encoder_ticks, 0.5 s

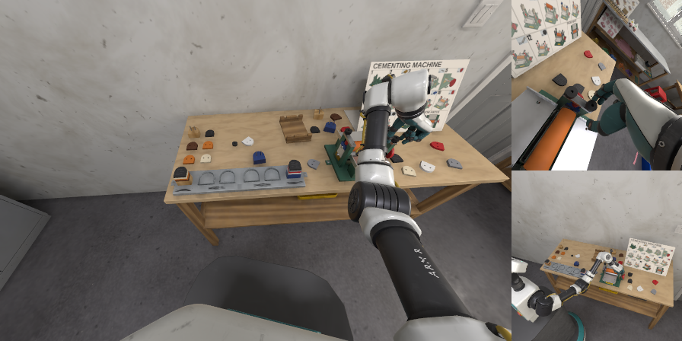R joints 61 6 59 -32 -99 60, 637 -380 157, 1 0 -100, 28 -96 0, 39, tips 15 21 125, 24 74 126, 6 76 127, -10 40 66, -22 39 59. Torso joints 288. Base. Camera 107 11 578, 59 13 -80, 19 -98 -2
2745,2112,2717,1688,920,2731,39,15,21,125,24,74,126,6,76,127,-10,40,66,-22,39,59,288,0,0,2048

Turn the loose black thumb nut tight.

2661,2228,2918,2080,1020,2206,37,15,21,125,23,72,126,7,72,125,-10,40,66,-21,39,59,288,0,0,2048
